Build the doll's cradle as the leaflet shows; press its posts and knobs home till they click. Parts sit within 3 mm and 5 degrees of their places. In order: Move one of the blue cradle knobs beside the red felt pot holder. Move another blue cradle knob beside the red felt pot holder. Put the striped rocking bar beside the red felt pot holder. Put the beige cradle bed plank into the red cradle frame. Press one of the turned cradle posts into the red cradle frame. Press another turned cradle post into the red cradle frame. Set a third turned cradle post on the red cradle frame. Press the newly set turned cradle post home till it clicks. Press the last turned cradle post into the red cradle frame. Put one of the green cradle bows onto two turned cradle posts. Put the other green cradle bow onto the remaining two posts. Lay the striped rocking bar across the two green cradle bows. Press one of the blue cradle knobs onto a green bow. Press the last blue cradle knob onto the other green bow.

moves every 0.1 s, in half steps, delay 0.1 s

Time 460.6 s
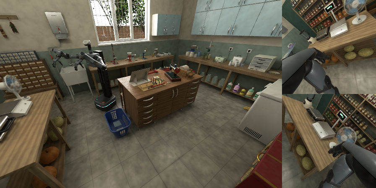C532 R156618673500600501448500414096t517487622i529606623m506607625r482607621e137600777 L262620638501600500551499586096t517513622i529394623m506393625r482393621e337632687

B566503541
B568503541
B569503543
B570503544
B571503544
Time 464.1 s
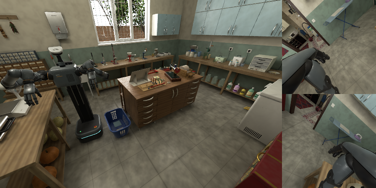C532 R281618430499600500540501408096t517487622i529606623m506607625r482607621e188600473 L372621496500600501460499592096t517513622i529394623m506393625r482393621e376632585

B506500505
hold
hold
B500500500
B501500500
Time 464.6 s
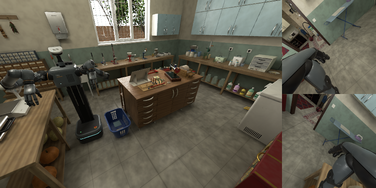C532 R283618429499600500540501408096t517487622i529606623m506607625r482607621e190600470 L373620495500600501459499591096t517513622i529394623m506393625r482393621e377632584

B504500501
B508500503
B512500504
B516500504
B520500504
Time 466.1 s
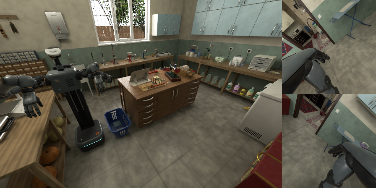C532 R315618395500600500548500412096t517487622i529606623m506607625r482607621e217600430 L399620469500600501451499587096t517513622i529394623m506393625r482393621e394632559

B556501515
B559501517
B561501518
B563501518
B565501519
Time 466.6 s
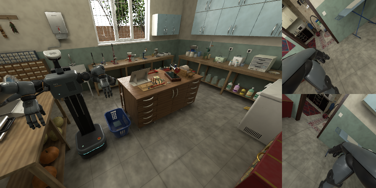C532 R341618371499600500554500416096t517487622i529606623m506607625r482607621e240600400 L420620450500600501446499584096t517513622i529394623m506393625r482393621e409632540

B567501520
R502500500 B568501521
B569501521
B571501521
L500500502 B572502522
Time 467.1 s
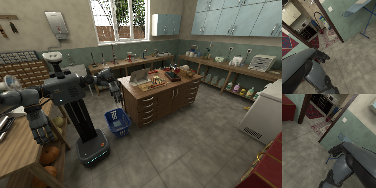C532 R372618345499600500560501420096t517487622i529606623m506607625r482607621e270600368 L445620431500600501440499580096t517513622i529394623m506393625r482393621e427632520

B572502522
B573502521
B573501519
B573501520
B573501521
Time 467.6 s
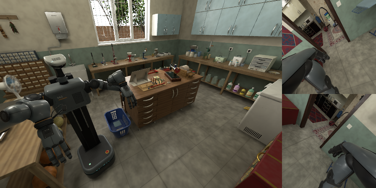C532 R408618321499600500566501425096t517487622i529606623m506607625r482607621e304600335 L474621412500600501434499575096t517513622i529394623m506393625r482393621e449632500

B572502523
B571502522
B570502520
B569501518
B568501519
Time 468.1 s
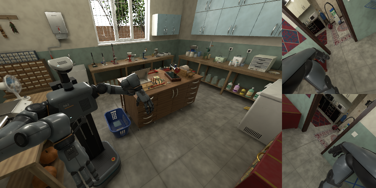C532 R443618302499600500572501430096t517487622i529606623m506607625r482607621e341600305 L501621397500600501428499570096t517513622i529394623m506393625r482393621e472632481

B567501520
B565501520
B562501518
R498498502 B561501518
B559501518
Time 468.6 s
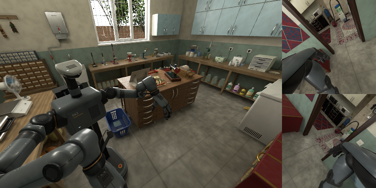C532 R481618283499600500577501436096t517487622i529606623m506607625r482607621e376600281 L532621383499600501423499564096t517513622i529394623m506393625r482393621e494632465

B555501516
B553501515
B550501515
B547501514
B544501513
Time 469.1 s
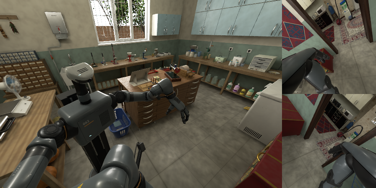C532 R511618271499600500581501441096t517487622i529606623m506607625r482607621e407600262 L556621374499600501419499559096t517513622i529394623m506393625r482393621e513632454

L498498500 B541501511
B538501510
B534501508
B530501508
B526500506
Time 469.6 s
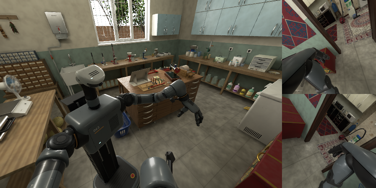C532 R533618264499600500583501444096t517487622i529606623m506607625r482607621e431600250 L573621369499600501417499555096t517513622i529394623m506393625r482393621e528632446

B522500505
B519500505
B515500505
B511500504
B507500503
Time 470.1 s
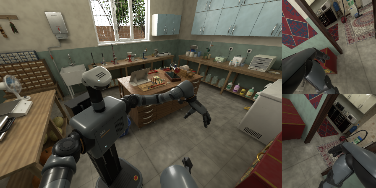C532 R543618260499600500584501446096t517487622i529606623m506607625r482607621e443600244 L582621365499600501416499554096t517513622i529394623m506393625r482393621e536632442

hold
hold
hold
B502500502
B506500508
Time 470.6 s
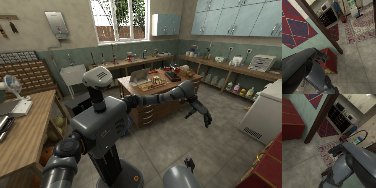C532 R544618260499600500584500446096t517487622i529606623m506607625r482607621e445600243 L583620366500600500416499554096t517513622i529394623m506393625r482393621e537632441

B513500519
B521501531
R508502503 L506504503 B528501540
B535501547
B540502554
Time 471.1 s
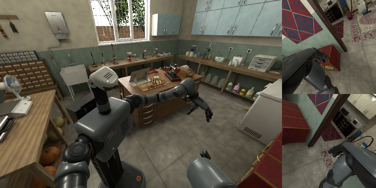C532 R564618268500600500589500455096t517487622i529606623m506607625r482607621e463600240 L591620377500600500410499544096t517513622i529394623m506393625r482393621e538632446

B545502564
B549503571
R503500504 L503500504 B553503575
B554504578
R503500504 B556504580
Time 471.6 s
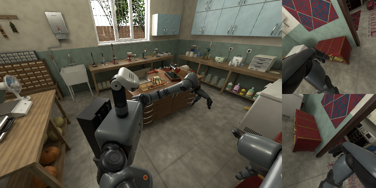C532 R609618293499600500598501479096t517487622i529606623m506607625r482607621e516600241 L608620405499600500402499521096t517513622i529394623m506393625r482393621e538632459

B556504580
B555504577
B553504575
B550504572
B546503565
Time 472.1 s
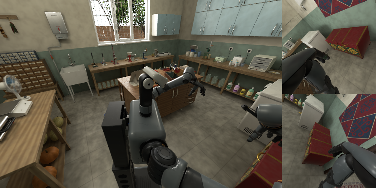C532 R651618336499600500600501508096t517487622i529606623m506607625r482607621e577600259 L617620443499600500400499491096t517513622i529394623m506393625r482393621e534632474

B542503558
B536502549
B529502541
L496498497 B522501531
R495496495 B516501521
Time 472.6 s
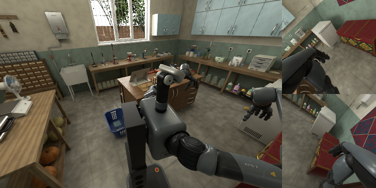C532 R671619371499600499596501528096t517487622i529606623m506607625r482607621e615600283 L616621469499600500404499472096t517513622i529394623m506393625r482393621e529632484

L497498496 B508501511
R497498494 L499498494 B503501504
L497496494 B504501502
R496498497 B509501502
B514501502
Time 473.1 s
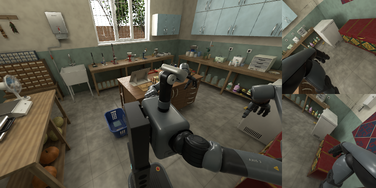C532 R673618375500600500595500530096t517487622i529606623m506607625r482607621e623600288 L617620472500600500405500469096t517513622i529394623m506393625r482393621e529632486

B519501501
L506504503 B524501499
B529501497
B533500495
B537500495
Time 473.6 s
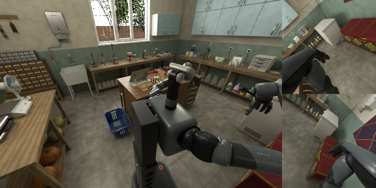C532 R685618382500600499595500532096t517487622i529606623m506607625r482607621e635600293 L627620478499600500405499468096t517513622i529394623m506393625r482393621e538632490

B541500496
B545500497
B549500497
B553499497
B556499498
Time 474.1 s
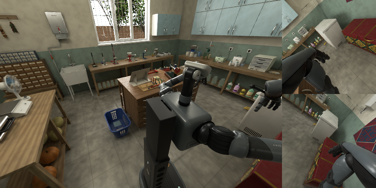C532 R708618390500600499595500532096t517487622i529606623m506607625r482607621e656600301 L649620486499600500405499467096t517513622i529394623m506393625r482393621e559632497

B558499499
B561499501
B564499501
B567499502
B568499503
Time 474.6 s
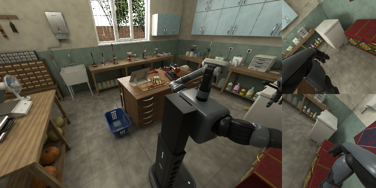C532 R739618401500600499595500532096t517487622i529606623m506607625r482607621e687600311 L680620497499600500405499467096t517513622i529394623m506393625r482393621e589632507

B569500504
B570500505
B571500504
B571500503
B572500504
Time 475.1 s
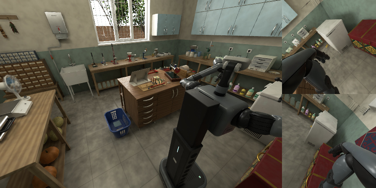C532 R774618415500600499594500533096t517487622i529606623m506607625r482607621e723600324 L714620510499600500406499466096t517513622i529394623m506393625r482393621e623632519

B572500504
B572500504
B570500504
B569500504
B567500503
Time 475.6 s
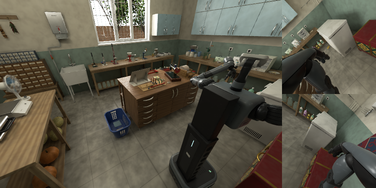C532 R810618430500600499594501534096t517487622i529606623m506607625r482607621e760600339 L750621524499600500406499465096t517513622i529394623m506393625r482393621e658632533

B566500503
B564500503
B561500503
B559500503
B556500503
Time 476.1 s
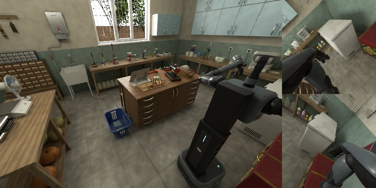C532 R842618444499600499594501535096t517487622i529606623m506607625r482607621e793600352 L781621537499600500407499464096t517513622i529394623m506393625r482393621e689632545

B553500503
B549500502
B546500502
B541500502
B537500502
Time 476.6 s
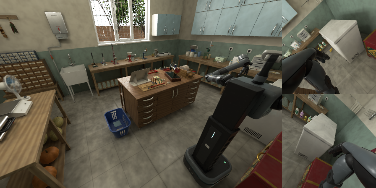C532 R867618455500600499593501536096t517487622i529606623m506607625r482607621e820600363 L805621548499600500407499463096t517513622i529394623m506393625r482393621e714632555

B533500501
B529500501
B524500501
B520500501
B515500501
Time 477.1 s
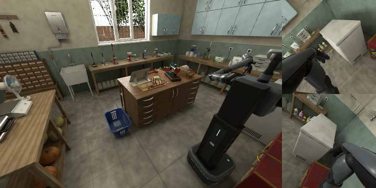C532 R882618461499600499593501537096t517487622i529606623m506607625r482607621e836600370 L819621554499600500407499463096t517513622i529394623m506393625r482393621e729632561

B510500500
hold
hold
hold
hold
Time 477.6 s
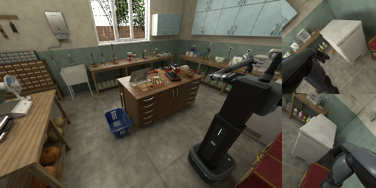C532 R885618463500600499593501537096t517487622i529606623m506607625r482607621e841600372 L822620555499600500407499463096t517513622i529394623m506393625r482393621e733632563

hold
hold
hold
hold
hold
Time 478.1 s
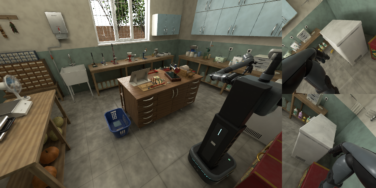C532 R885618463500600499593501537096t517487622i529606623m506607625r482607621e840600372 L822621555499600500407499463096t517513622i529394623m506393625r482393621e733632563

B501500502
B503500506
B507500512
B511500518
B514500524
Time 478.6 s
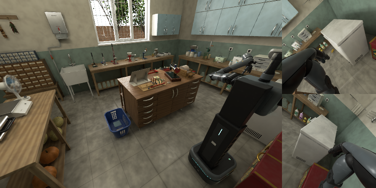C532 R886618465500600500592500538096t517487622i529606623m506607625r482607621e843600374 L821620557499600500408499462096t517513622i529394623m506393625r482393621e733632563

R503502504 L501502504 B517500530
B520501535
R498500502 B524501540
B527501545
R501500504 B530501549
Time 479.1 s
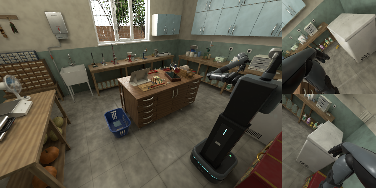C532 R890618490500600500587500550096t517487622i529606623m506607625r482607621e858600391 L814620573499600500414499450096t517513622i529394623m506393625r482393621e727632567

B532502555
L498500502 B535502559
B538502562
B540502565
R500500502 B542503571
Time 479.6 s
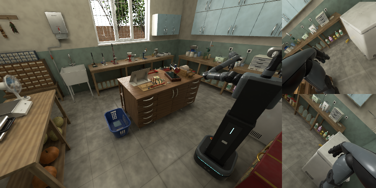C532 R891618532500600499574500567096t517487622i529606623m506607625r482607621e880600427 L799620596499600500426499432096t517513622i529394623m506393625r482393621e715632571

B544503575
B546504576
B548504578
R498500502 B549504581
B549504581
